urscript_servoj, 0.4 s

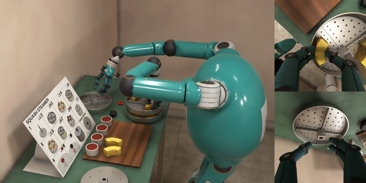R joints 83 34 -65 52 95 -56 -117, 679 -60 92, 32 47 -82, -83 56 0, 45, tips 0 -32 146, 12 31 147, -12 31 147. L joints 94 34 -77 112 -91 86 62, 340 -5 100, 0 0 -100, 82 -57 0, 24, tips 0 21 145, 12 -20 146, -12 -20 146. Torso joints 482. Base. Camera -160 1551 1097, 31 -82 -49, -93 -36 2
servoj([1.4539, 0.5966, -1.1315, 0.9095, 1.6641, -0.9763, -2.0426]) # right
rq_move(163) # right
set_thumb([0.000, -0.032, 0.146]) # right
set_index([0.012, 0.031, 0.147]) # right
set_middle([-0.012, 0.031, 0.147]) # right
servoj([1.6462, 0.5999, -1.3407, 1.9620, -1.5833, 1.4970, 1.0884]) # left
rq_move(207) # left
set_thumb([0.000, 0.021, 0.145]) # left
set_index([0.012, -0.020, 0.146]) # left
set_middle([-0.012, -0.020, 0.146]) # left
set_torso([0.482])
set_base([0.000, 0.000, 0.0000])

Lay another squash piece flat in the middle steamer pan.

servoj([1.4545, 0.5956, -1.1318, 0.9086, 1.6638, -0.9764, -2.0422]) # right
set_middle([-0.012, 0.032, 0.147]) # right
servoj([1.6653, 0.6672, -1.3018, 2.0066, -1.5340, 1.5237, 1.0635]) # left
rq_move(163) # left
set_thumb([0.000, 0.033, 0.145]) # left
set_index([0.012, -0.031, 0.146]) # left
set_middle([-0.012, -0.031, 0.146]) # left
